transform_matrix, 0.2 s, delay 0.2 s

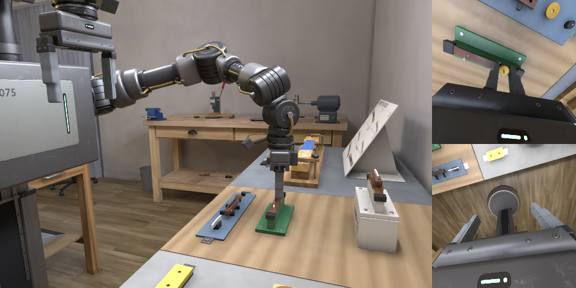R 375 -91 334, 0 0 -100, 0 -100 0, 110. L 639 276 61, 0 0 -100, -19 98 0, 21. Base. Camera 779 -487 339, -38 91 -19, 92 38 -3
right matrix: 1.000 0.000 0.000 0.375 0.000 -1.000 0.000 -0.091 0.000 0.000 -1.000 0.334; gripper: 0.110
left matrix: -0.982 -0.189 -0.004 0.639 -0.189 0.982 -0.002 0.276 0.004 -0.001 -1.000 0.061; gripper: 0.021
base: 0.000 0.000 0.000

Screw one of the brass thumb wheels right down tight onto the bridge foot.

right matrix: 1.000 0.000 0.000 0.376 0.000 -1.000 0.000 -0.091 0.000 0.000 -1.000 0.334
left matrix: -0.663 0.748 0.000 0.641 0.748 0.663 -0.006 0.276 -0.005 -0.004 -1.000 0.061; gripper: 0.017
